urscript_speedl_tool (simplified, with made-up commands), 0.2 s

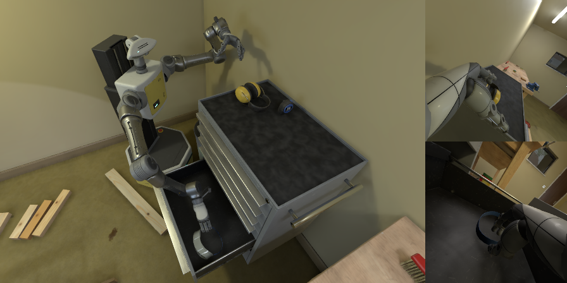R -34 1246 452, 16 94 -29, 24 -32 -91, 32, tips 15 27 134, 25 75 136, 7 75 136, -12 75 131. L 83 518 1073, -29 40 -87, -93 10 35, 104, tips 9 10 133, 25 -112 135, 7 -113 135, -11 -113 131. Camera 1660, 0 75 66, 100 0 0

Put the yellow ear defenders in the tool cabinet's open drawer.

right: speedl(in_tool([0.009, 0.041, -0.196, 0.03, 0.04, -0.15]), a=5)
right: rq_move(177)
right: set_thumb([0.000, 0.000, 0.000])
right: set_index([0.000, 0.000, 0.000])
right: set_middle([0.000, 0.000, 0.000])
right: set_ring([0.000, 0.000, 0.000])
left: speedl(in_tool([0.000, 0.000, 0.000, 0.00, 0.00, 0.00]), a=5)
left: rq_move(0)
left: set_thumb([0.000, 0.000, 0.000])
left: set_index([0.000, 0.000, 0.000])
left: set_middle([0.000, 0.000, 0.000])
left: set_ring([0.000, 0.000, 0.000])
